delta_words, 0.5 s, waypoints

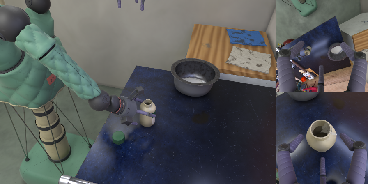R 29 672 663, 67 65 37, 70 -38 -60, 102. L -22 324 968, 0 100 0, 28 0 96, 102. Camera 1628, 0 64 77, 100 0 0

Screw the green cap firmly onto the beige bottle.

R left 40 up 38 near 22 tipnear 2 ccw 2 L right 0 tipaway 0
